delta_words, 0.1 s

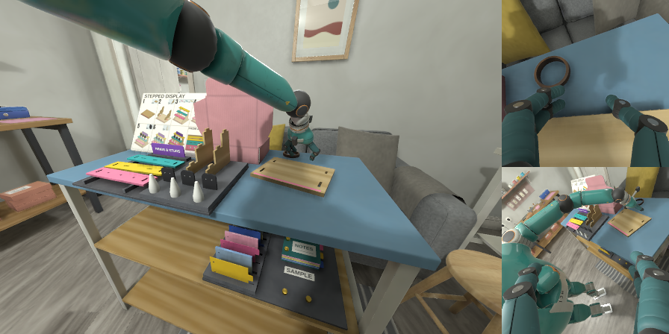R 262 -162 31, -64 55 54, 77 43 46, 126, tips 0 -75 146, 12 74 147, -12 74 147. L 198 212 614, 30 80 52, 76 12 -63, 60, tips 0 39 145, 12 -38 147, -12 -38 147. Base. Head 46 23. Camera 250, 0 40 92, 100 0 0

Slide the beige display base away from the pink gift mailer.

R right 0 L left 1 down 16 near 1 tipaway 0 open 1t500501500i500500500m500500500 B500500500
